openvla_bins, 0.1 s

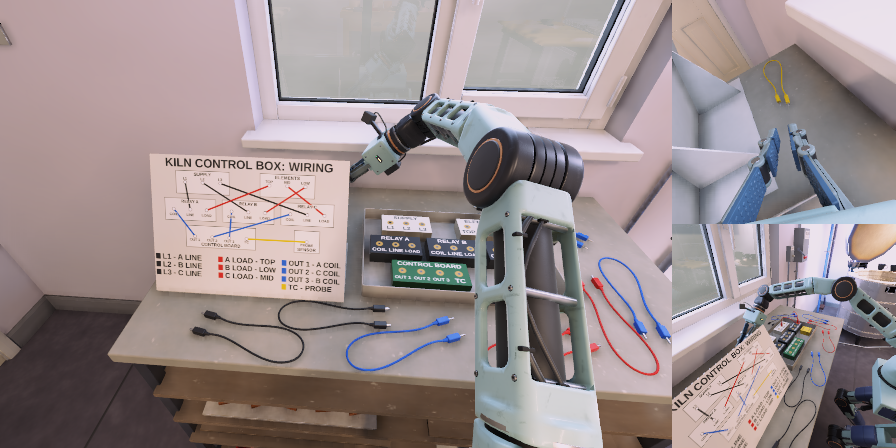R 2 -100 839, -70 44 57, 32 -53 79, 17. Base. Camera 589, 0 -77 -63

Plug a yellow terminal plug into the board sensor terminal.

108 133 137 135 120 131 31 128 128 128
